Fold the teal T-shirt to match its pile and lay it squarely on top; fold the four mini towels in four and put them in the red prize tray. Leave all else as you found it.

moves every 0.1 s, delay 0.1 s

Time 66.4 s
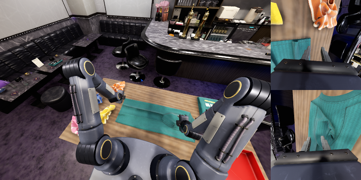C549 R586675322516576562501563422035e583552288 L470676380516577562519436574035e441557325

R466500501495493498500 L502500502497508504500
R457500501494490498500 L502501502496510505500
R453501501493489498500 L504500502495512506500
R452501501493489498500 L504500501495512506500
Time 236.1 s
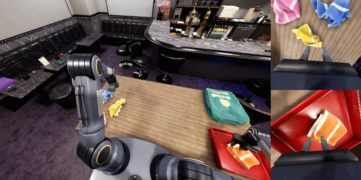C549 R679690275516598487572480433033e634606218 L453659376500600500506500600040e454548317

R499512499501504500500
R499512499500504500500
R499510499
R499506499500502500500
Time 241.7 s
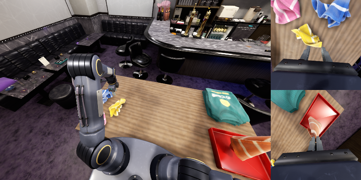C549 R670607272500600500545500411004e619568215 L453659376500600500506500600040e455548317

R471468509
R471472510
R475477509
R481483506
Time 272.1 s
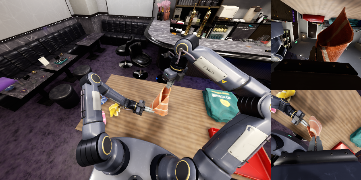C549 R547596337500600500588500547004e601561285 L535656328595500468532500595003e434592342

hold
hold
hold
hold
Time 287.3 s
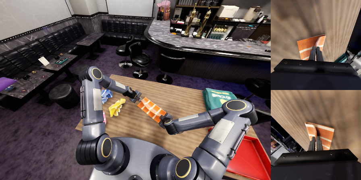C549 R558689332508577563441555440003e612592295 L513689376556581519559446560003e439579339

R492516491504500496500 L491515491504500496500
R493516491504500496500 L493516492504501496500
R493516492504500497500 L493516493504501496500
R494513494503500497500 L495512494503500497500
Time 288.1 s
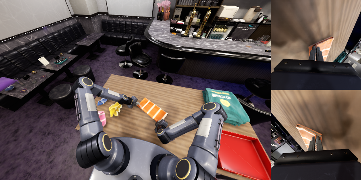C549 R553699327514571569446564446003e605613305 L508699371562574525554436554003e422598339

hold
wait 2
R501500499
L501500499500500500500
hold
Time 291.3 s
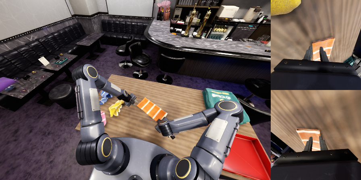C549 R552690321512587547428540444022e611598298 L500689367545587520566452559026e439571335

R506489505491511508508 L501490494505511507504
R509489509490512509500 L503490492505511507500
R511489511490512509500 L505490491504511507500
R512490513491512509500 L506491491504510507500
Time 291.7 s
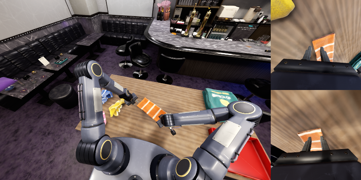C549 R554686323508594533415523453030e615589291 L501685365539590519578456545030e447564331

R512490514491512509504 L507490492505511507504
R512490516491512509500 L507491491505511507500
R512490516491512509500e508503490 L507492491504511507500
R512491517491511508500 L508493491504511507500
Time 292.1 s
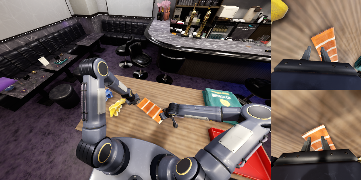C549 R559682330500598520406507466034e618585284 L503682362533592519588462530034e456558327

R511493517490512509504 L509494491505511507504
R509494517490512509500 L509495491505511508500
R508495516491512509500 L509496492505510507500
R507495516491512508500 L510497493504511507500
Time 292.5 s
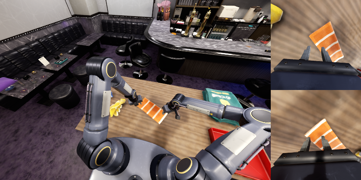C549 R564679337489599507402491482038e620588283 L507680358527594520594470514038e467554322

R504497515491512508505 L509498494504511507506
R502499515492513504500 L510500495504513506500
R500501515493515500503 L511501494503515505500
R497502516494516497500 L511503493502516504500
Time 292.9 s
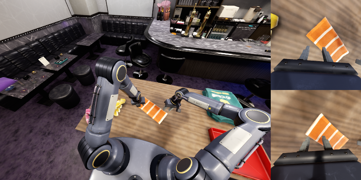C549 R566678344479598498402480502043e620593285 L511679356521595522598479496044e477552317

R494504517494517497503 L512504493502516504506
R491506517494517497500 L513505493502516504500
R489508517494516497503 L514506494502516504503
R486509518494516497500 L514508493502517504500
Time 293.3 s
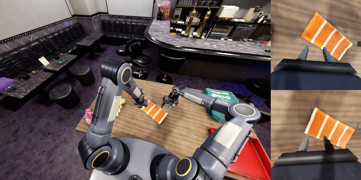C549 R564680351482598493405484526049e615594293 L516681354520596520595485474050e481554317

R484510518494516497503 L514510493503517505503
R481511519494516498500 L516511493503516505500
R480513518494516498503 L516511494502516504503
R478514519494516497500 L516513494502516504500
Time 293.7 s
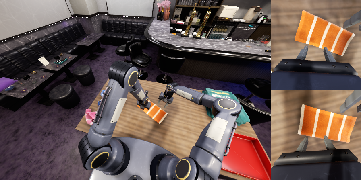C549 R558684358483598488413491548055e606598303 L522685351518596519587493452056e488557317

R477515519495516497500 L516514494502516504500
R481512515496513498500 L514511495502513503500
R486510511497510499500 L510508496501509502500
R492505505 L505504498501505501500
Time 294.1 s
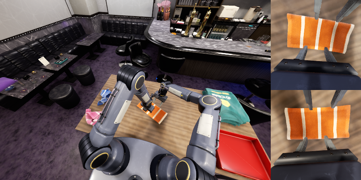C549 R550690366483597484425498566058e595604311 L529690349517597517575499434059e495562317

R497501501
R500499499500500500500
L499499499
R499499499
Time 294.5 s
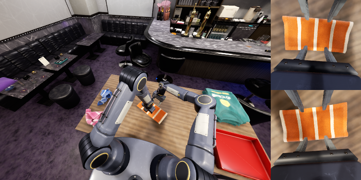C549 R548691367483597483428499569058e593606313 L530692349517597517572500431059e496563317

hold
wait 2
R499498499
hold
R498499499
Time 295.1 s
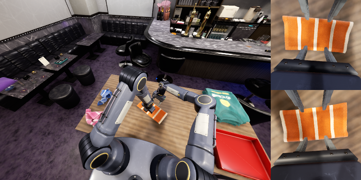C549 R548691367483597483428499569058e593606313 L530691349517597517572500431059e496563317

hold
hold
R500507499 L499507498
R500515498 L498515498
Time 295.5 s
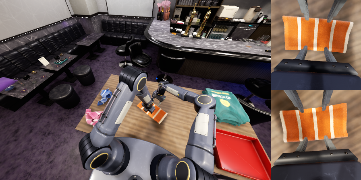C549 R548691367483597483428499569058e593606313 L530692349517597517572500431059e496563317

R500521498 L498520498
R500519499500500499500 L498518498
R499512499 L499511498
R499503499
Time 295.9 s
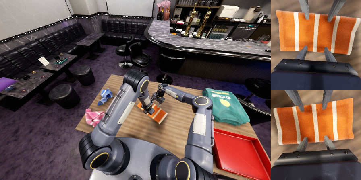C549 R548699367484597483428500569058e592610313 L530699348517597517572500431059e499568319

hold
L499499499
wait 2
R499500499 L500500499
R499502499 L500501499
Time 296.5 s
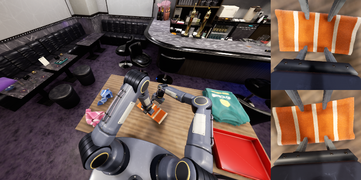C549 R548700367484597483428500569058e591611314 L530700348517597517572500431059e500569319

R499503498 L500502499
R499503498 L500502500
R499503498 L500502500
R499503499 L500502500
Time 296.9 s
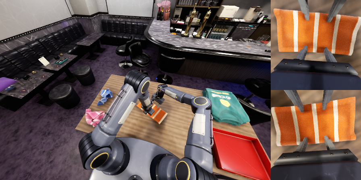C549 R547701366484597483428500569058e591612314 L530701348517597517572500431059e500570320

R499503499 L500502500
R499503498 L500502500
R499503498 L499502500
L499502500
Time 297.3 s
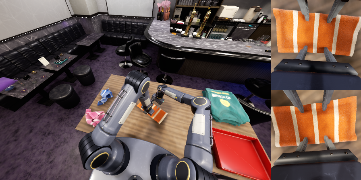C549 R547702367484597483428500569058e591612314 L530702349517597517572500431059e501571320

L500502500
L500502499
R499503498499500500492 L499501499500500500492
L499501499
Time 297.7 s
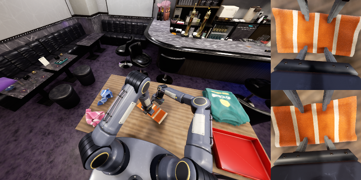C549 R547702367484597483428500569058e591612314 L530702349517597517572500431059e501571320

L500502499
R499502498500500500500
hold
R499503498500500500503 L499502500
R499503498500500500494 L499502500500500500494
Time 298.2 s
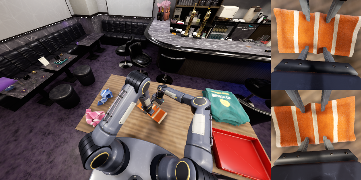C549 R547702367484597483428500569051e591613314 L530702349517597517572500431051e501571321

hold
hold
R499502498
hold
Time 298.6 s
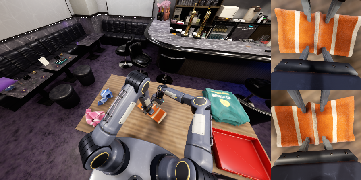C549 R547702367484597483428500569045e591612314 L530702349517597517572500431045e501571321

hold
R499503498499500500492 L500502499500500500492
hold
hold
R500502498500500500503
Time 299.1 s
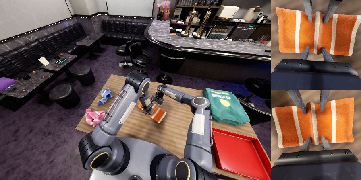C549 R547702367484597482428500569037e591613314 L530702349517597517572500431045e501571321

hold
R499503498 L499503499
R499503499500500500494 L499502499500499500494
R499503499500500500490
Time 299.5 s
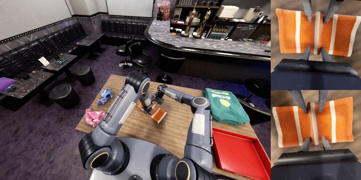C549 R547702367483597483428500569040e591613314 L531702349517597517572500431038e501571321

R499503498500500500490 L499503499500500500500
R500502498
R500503498500500500503 L499502499
hold
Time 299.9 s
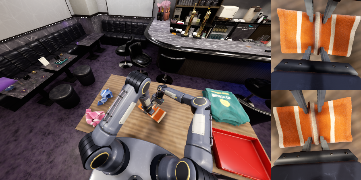C549 R547702367483597483428500570030e591613314 L531702349517597518572500431032e501571321

R500502498499500500490 L499502499500500500492
R500503498499499500490
R499503498500499500490
L499503499
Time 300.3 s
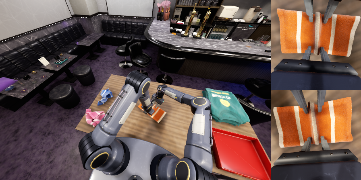C549 R547702367483597482428500569028e591613314 L531702349517597518572500431032e501571321

R500503498500500499503
hold
R499503499500500500490 L499502499500500500494
R499502499500500500490
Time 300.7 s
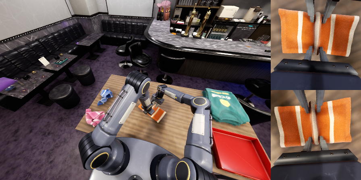C549 R547702367484597483428500569027e591612314 L531702349517597518572500431024e501571321

R500503498500500500490
hold
hold
L499503499
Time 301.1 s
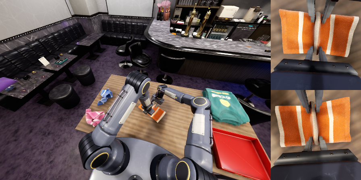C549 R547702367484597483428500569018e591612314 L531702349517597518572500431019e501571321

R499502499499500500493 L499503499500500500491
L499502499500500500491
R499503499 L499502499500500500491
hold
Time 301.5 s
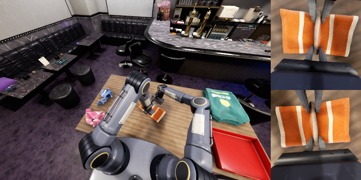C549 R547702367484597482428500569018e591613314 L531702349517597518572500431013e501571320

R499503498500500500493
R500499499500500500493 L499499499
R500500500500500500505
hold
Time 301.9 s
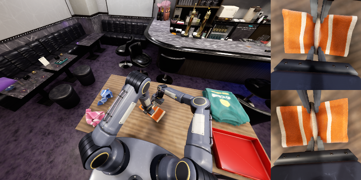C549 R547702367484597482428500569010e591612314 L531702349517597518572500431013e501571320

R499501499 L499501499
R500500499500500500497
hold
R499500499500500500492 L499500499500500500494
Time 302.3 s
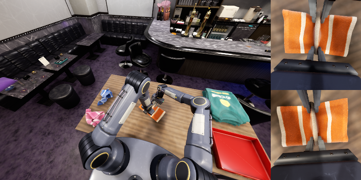C549 R547702367483597482428500569015e591612314 L531702349517597518572500431013e501571320

R499497499500500500493 L499498499500500500494
R499494499500500500495 L499494499500500500494
R500489498501500500495 L499490498500500500495
R500486498501500500495 L499486498500500500495
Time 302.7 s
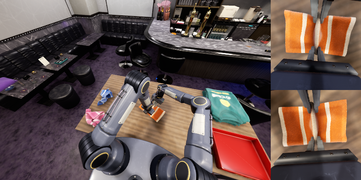C549 R547700366483597482428500569009e591612314 L530700349517597518572500431010e501570320

R500483499 L500484499500500500495
R499483499 L500484499
R499483499 L499484499
R499485499 L499485499
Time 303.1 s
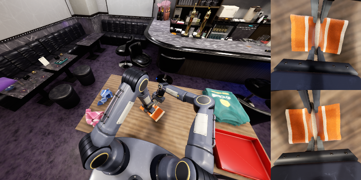C549 R547694366483597483428500569009e592608313 L530694349517597518572500431009e498565318

R500487499 L499487499
R500490498 L499491499
L499495499
hold
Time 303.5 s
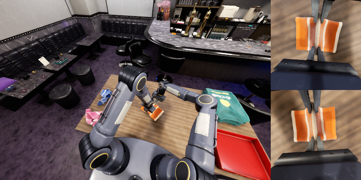C549 R547689366483597483428500569009e593604312 L530690349517597518572500431009e496562316

L499499499
hold
R499499500
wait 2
R500494499 L499494499
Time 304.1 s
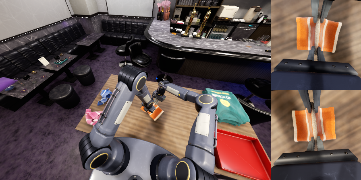C549 R547689366483597483428500569009e593604312 L530689349517597518572500431009e496561316

R500487499 L499487499
R499478500 L500479499
R499474500 L499474499499500501500
R499471500500499500500 L499471499
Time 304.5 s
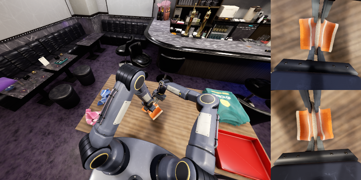C549 R547685366483597483428500569009e593602312 L530685349517597518572500431009e493558314

R499471499 L500471499
R500472499500502500500 L500473499500503500500
R501475499500505500500 L500475500500506500500
R504478497500509500500 L501478501500509500500
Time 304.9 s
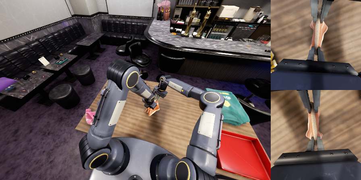C549 R547673366483597483428500570009e594595310 L531674349517597517571500430009e487551311

R508480496500512500500 L504480501500512500500
R513482494500514500500 L507482502500514500500
R515483492500514500500 L508483503500514500500
R517485491500514500500 L508485503500514500500
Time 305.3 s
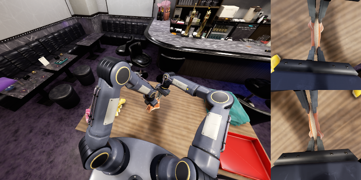C549 R550665365481597486440500580009e597589306 L532665350519597514560500420009e480548311

R517487491500514500500 L509486503500515499500
R516490491500514500500 L509490503500515499500
R516491491500514500500 L509492503500515500500
R514494492501514500500 L509495502501514500500
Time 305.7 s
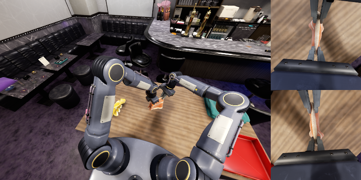C549 R557660362479597490456500590009e603584299 L536660351522597510543500410009e475549314

R513495492502515500500 L509496503503514500500
R511496492503514500500 L508496503504514500500
R511496492503514500500 L509496502504514500500
R512497492503514501500 L509497502503514500500
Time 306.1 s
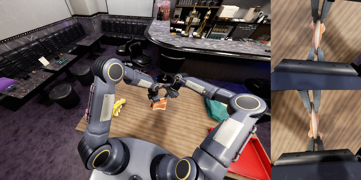C549 R563658359477597497475497597009e608579292 L540658353523597508525502403009e474551317

R511497492503514501500 L510497502503514500500
R511497491503514500500 L510497503503514500500
R510497491503514500500 L510497502504514500500
R510497491504514500500 L509498502504514500500
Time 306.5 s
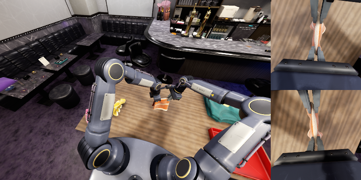C549 R567657356477597505494493600009e611574285 L544657354525597508506506400009e474553319

R510498491504514500500 L510498502503514500500
R510498490503513500500e505491483 L511498502503514500500
R509498491503513500500 L511498502503513500500
R507499492503511500500 L509499502503511500500
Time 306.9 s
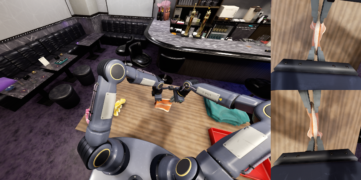C549 R572657352478597514513489599009e613569278 L548657355526596507487511401009e475556322

R505499494502508500500 L506500501502509500500
R503499496501505500500
L500499499501502500500
hold
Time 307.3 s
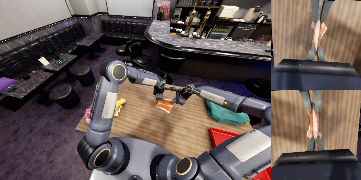C549 R575657350480596519524486596009e613566273 L551657356526596506475513404009e476558323

L499499499
hold
hold
hold
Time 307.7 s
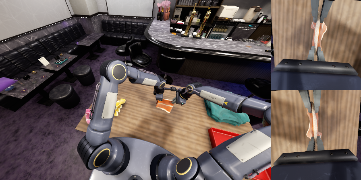C549 R575656350480596519524486596009e613566273 L551657356526596507475514404009e476557323

L498499499
hold
hold
hold
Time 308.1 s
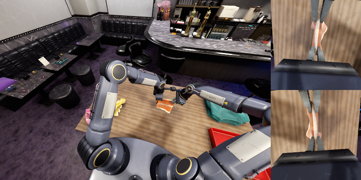C549 R575656350480596519524486596009e613566273 L551657356526596507475514404009e476557323

hold
B499497500
B498491500
B496484500
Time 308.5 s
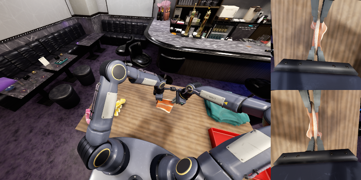C549 R575657350480596519524486596009e614566273 L551657356527596507475514404009e476557323

B494476500
B492469500
B491463501
B489456500
